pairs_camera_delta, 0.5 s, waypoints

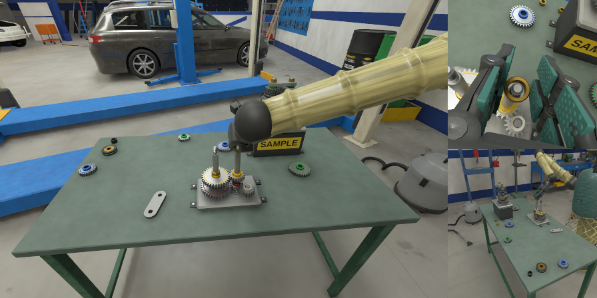R 47 -27 639, -8 12 99, 100 -5 8, 28. Base. Head -11 35. Camera 583, 0 -82 -58

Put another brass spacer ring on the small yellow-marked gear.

position x=+0 y=+65 z=+45 rotation rx=-0.1 ry=+0.0 rz=+0.0 grip=-9 | base forward=+0 left=+0 turn_left=+0.0
